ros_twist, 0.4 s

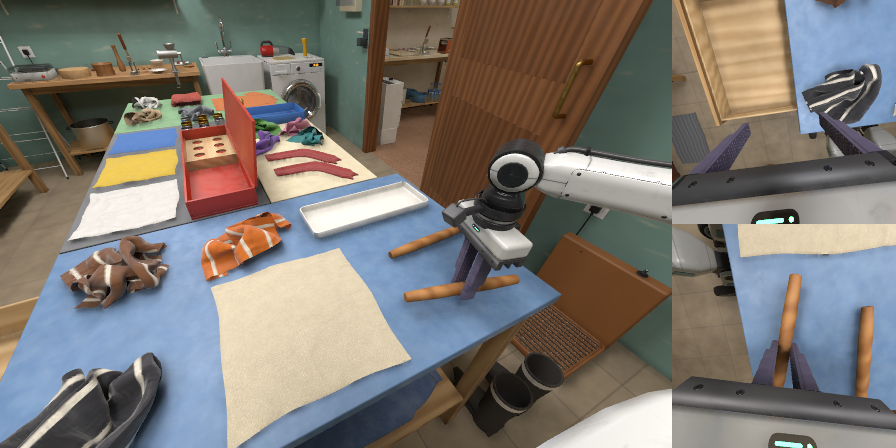R 362 -412 845, 0 0 -100, 97 -24 0, 23. L 400 418 990, 0 0 -100, 0 -100 0, 128. Base. Head -25 38. Camera 148 -36 1276, 71 -33 -62, -42 -91 0

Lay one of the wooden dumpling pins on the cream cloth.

right_twist: {linear: {x: 0.028, y: 0.109, z: 0.010}, angular: {x: 0.00, y: 0.00, z: 0.10}}
right_gripper: {position: 0.000}
left_twist: {linear: {x: 0.000, y: 0.000, z: 0.000}, angular: {x: 0.00, y: 0.00, z: 0.00}}
left_gripper: {position: 0.128}
cmd_vel: {linear: {x: 0.000, y: 0.000}, angular: {z: 0.000}}
head: {pan: 0.00, tilt: 0.00}
